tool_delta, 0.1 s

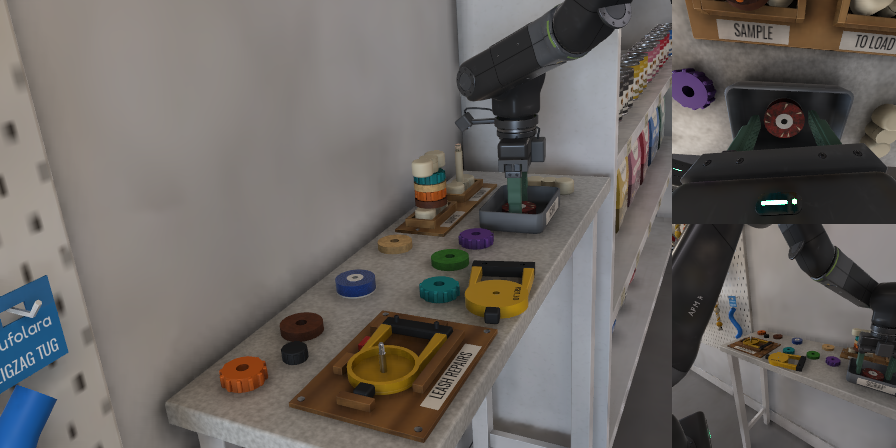R 270 389 1097, 0 100 -1, 36 0 93, 69. Base. Camera 416, -4 34 94, 99 11 0

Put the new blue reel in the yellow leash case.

R500500497 B500500500
